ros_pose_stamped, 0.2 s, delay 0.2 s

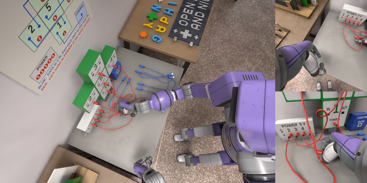R 588 -240 16, 46 35 -82, 60 -80 0, 13, tips 15 27 124, 15 66 125, 6 44 74, -10 40 66. L 448 50 125, -34 -52 -78, -84 -20 50, 12, tips 17 -28 107, 17 -66 108, 6 -44 74, -10 -40 66. Base. Camera 479 26 1094, -2 -36 -93, -100 8 -1
right_pose: {position: {x: 0.5880, y: -0.2399, z: 0.0155}, orientation: {x: -0.904, y: -0.302, z: -0.286, w: 0.098}}
right_gripper: {position: 0.0130}
right_thumb: {thumb_x: 0.0149, thumb_y: 0.0271, thumb_z: 0.1243}
right_index: {index_x: 0.0148, index_y: 0.0663, index_z: 0.1252}
right_middle: {middle_x: 0.0063, middle_y: 0.0438, middle_z: 0.0745}
right_ring: {ring_x: -0.0101, ring_y: 0.0404, ring_z: 0.0660}
left_pose: {position: {x: 0.4485, y: 0.0496, z: 0.1252}, orientation: {x: 0.775, y: -0.540, z: 0.008, w: 0.328}}
left_gripper: {position: 0.0121}
left_thumb: {thumb_x: 0.0174, thumb_y: -0.0279, thumb_z: 0.1067}
left_index: {index_x: 0.0173, index_y: -0.0662, index_z: 0.1079}
left_middle: {middle_x: 0.0063, middle_y: -0.0437, middle_z: 0.0741}
left_ring: {ring_x: -0.0099, ring_y: -0.0402, ring_z: 0.0662}
base: {forward: 0.0000, left: 0.0000, turn_left: 0.000}

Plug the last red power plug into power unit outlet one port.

right_pose: {position: {x: 0.5879, y: -0.2399, z: 0.0154}, orientation: {x: -0.904, y: -0.302, z: -0.286, w: 0.098}}
right_gripper: {position: 0.0010}
right_thumb: {thumb_x: 0.0150, thumb_y: 0.0356, thumb_z: 0.1244}
right_index: {index_x: 0.0162, index_y: 0.0577, index_z: 0.1254}
right_middle: {middle_x: 0.0062, middle_y: 0.0439, middle_z: 0.0737}
right_ring: {ring_x: -0.0101, ring_y: 0.0401, ring_z: 0.0661}
left_pose: {position: {x: 0.4485, y: 0.0496, z: 0.1251}, orientation: {x: 0.775, y: -0.540, z: 0.008, w: 0.328}}
left_gripper: {position: 0.0122}
left_thumb: {thumb_x: 0.0173, thumb_y: -0.0269, thumb_z: 0.1067}
left_index: {index_x: 0.0175, index_y: -0.0664, index_z: 0.1081}
left_middle: {middle_x: 0.0063, middle_y: -0.0438, middle_z: 0.0743}
left_ring: {ring_x: -0.0099, ring_y: -0.0402, ring_z: 0.0656}
